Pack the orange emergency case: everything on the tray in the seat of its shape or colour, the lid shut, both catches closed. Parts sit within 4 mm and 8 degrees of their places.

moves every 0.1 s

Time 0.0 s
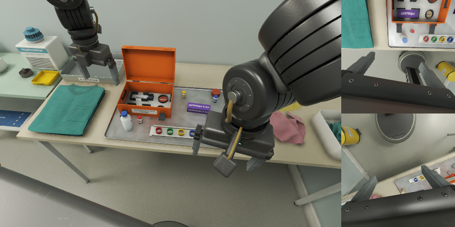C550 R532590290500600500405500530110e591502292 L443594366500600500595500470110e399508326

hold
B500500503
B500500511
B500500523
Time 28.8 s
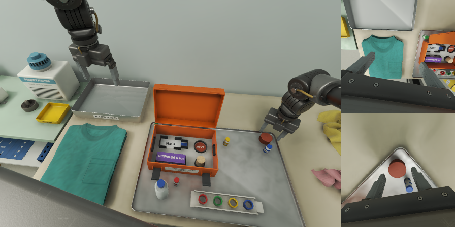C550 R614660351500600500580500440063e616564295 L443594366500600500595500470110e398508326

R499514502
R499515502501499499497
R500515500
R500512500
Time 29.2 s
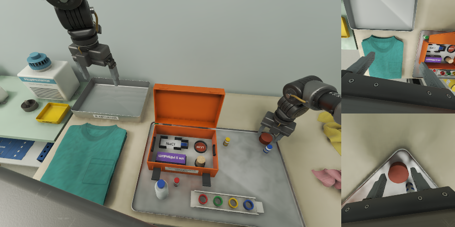C550 R613665351501600500581500441060e613568296 L443594366500600500595500470110e399508326

R500508500500500500497
R500505500
R500501500500500500497
R500500500
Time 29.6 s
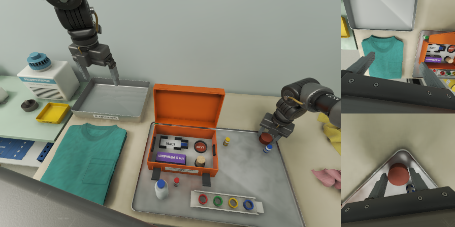C550 R613667351501600500581500441054e612570296 L443594366500600500595500470110e399508326

R500500500500500500497
hold
R500500499500500500497
hold
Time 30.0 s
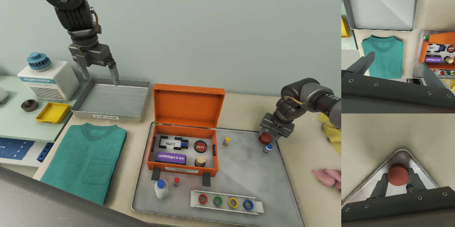C550 R613667351501600500581500441049e612570296 L443594366500600500595500470110e398508326

R500499500500501500497
hold
R500500500500500500497
R500500500500500500497
R500500500500500500497
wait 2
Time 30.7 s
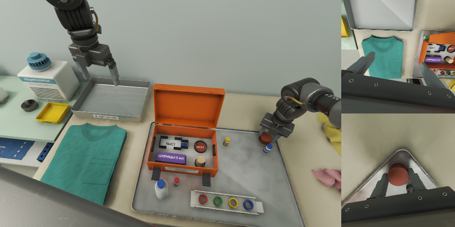C550 R613667351501600500580500441048e612570296 L443594366500600500595500470110e398508326

R500488499
R499477499
R494469497
R486471492500501500500
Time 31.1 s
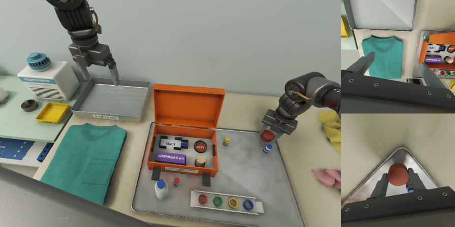C550 R612660351501600500580500441048e616564295 L443594366500600500595500470110e398508326

R473474486500502500500
R460478480500504500500e513484493
R451483476500505500500e506482497
R447486474500505501500e500484502
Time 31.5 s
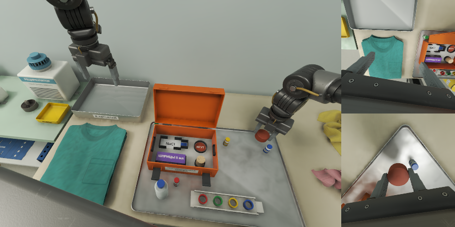C550 R598650344501600501577500437048e621557293 L443594366500600500595500470110e398508326

R443489476499505501500e489484508
R441490479499506501500e482489512
R440489486499507500500e472488517 Le500501500
R440489492499506500500e464488520
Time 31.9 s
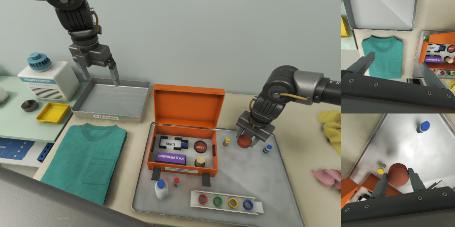C550 R575646335501600501572500430048e614552297 L443595366500600500595500470110e398508326

R440488501499506501500e459489521
R440489507500506501500e454490520
R444494510500505501500e450489518
R451499512500504500500
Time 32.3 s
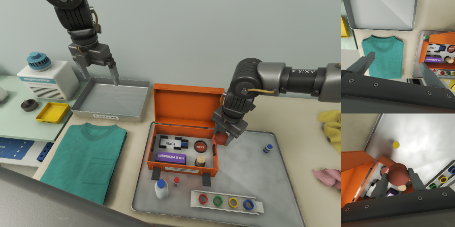C550 R551642337500600500566500425048e596547305 L443594366500600500595500470110e399508326

R459511511500504500500
R469522508500503500500
R483532504
R492537502500501501500
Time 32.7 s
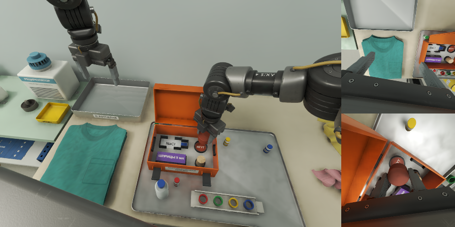C550 R538647340500600500563499422048e582553309 L443594366500600500595500470110e399508326

R498534500
R500524500
R501512500
hold
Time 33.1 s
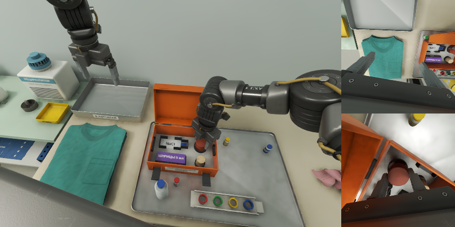C550 R537660340500600499562500422048e579561308 L443594366500600500595500470110e398508326

R500500500
hold
hold
R500501500501500500500
R500503501
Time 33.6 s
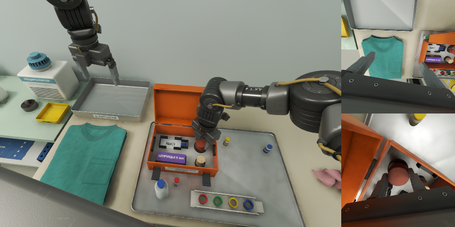C550 R537661341500600500562501422048e580561308 L443594366500600500595500470110e398508326

R501507501
R501509500
R500510500
R500508500
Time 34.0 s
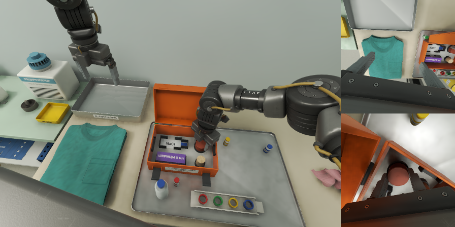C550 R537664341500600500562500422048e579564308 L443594366500600500595500470110e398508326

R500506500
R500503500
hold
hold
R500500499500500500510
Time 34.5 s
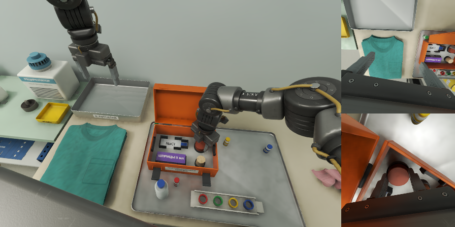C550 R537666341500600500562501422048e578565308 L443594366500600500595500470110e398508326

hold
hold
R501500500
R501498500
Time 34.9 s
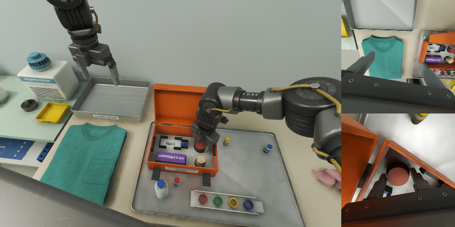C550 R537666341500600500562501422058e579565308 L443594366500600500595500470110e398508326

R500488500
R499476500
R498464498501497501500
R497459494503494502500
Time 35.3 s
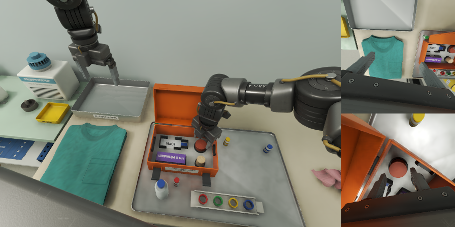C550 R537657340499600501563501423058e581559308 L443594366500600500595500470110e398508326

R494463488505487505500
R490471479507480508500
R485479469512472510500
R480485462516467512500
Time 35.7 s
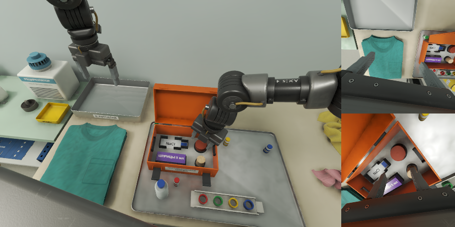C550 R532644331485598513584519449058e593551306 L443594366500600500595500470110e398508326

R478491459519465511500
R478495458521464510500
R479498459524464508500
R480498461526466507500
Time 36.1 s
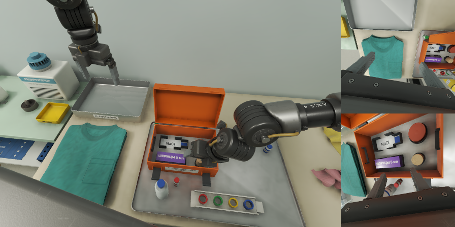C550 R523641314462588530592538504058e606556301 L443594366500600500595500470110e399508326

R480498462527469506500
R481498464527471505500
R483499467525476503500
R486499471523481501500
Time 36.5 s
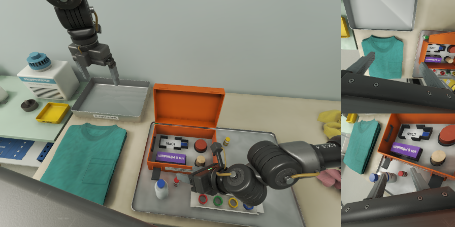C550 R515641300444572541580533551058e617578291 L443594366500600500595500470110e398508326

R487499474521484501500
R487500475520485501500
R488503475520487501500
R489504475519489500500
